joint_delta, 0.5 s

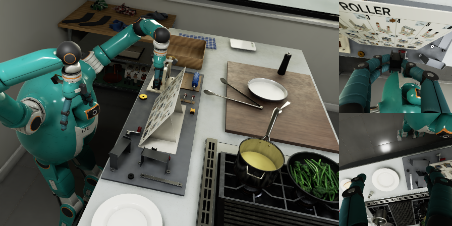R joints 4 143 42 93 -31 108 128, 277 -266 405, 0 1 -100, 0 100 1, 126, tips 0 -75 146, 12 74 147, -12 74 147. L joints 129 69 -85 94 -55 104 -23, 405 200 317, -1 1 -100, 22 -98 -1, 20, tips 0 19 145, 12 -17 146, -12 -18 146. Torso joints 484. Base. Camera 790 -934 1078, -20 76 -62, 94 34 10

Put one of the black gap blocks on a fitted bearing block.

R501501500501501500501500 L500502500501500500500485t500485494i500514495m500511496 B487578479
